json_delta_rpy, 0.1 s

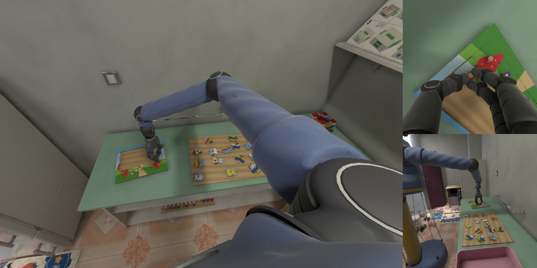R 834 -111 39, 1 0 -100, -54 84 -1, 0, tips 0 -13 176, 15 12 178, -15 4 176. Base. Head -31 45. Camera 129 -46 902, 60 -36 -71, -51 -86 0

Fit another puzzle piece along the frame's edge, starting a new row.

{"arm": {"position": {"x": 0.1, "y": 0.0, "z": -1.6}}}
